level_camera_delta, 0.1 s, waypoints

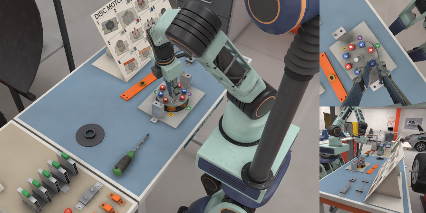R 58 937 908, 19 98 11, 56 -1 -83, 18. Base. Camera 1039, 1 75 67, 100 -1 0

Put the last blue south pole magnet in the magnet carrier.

R504517500500500500493 B500500500
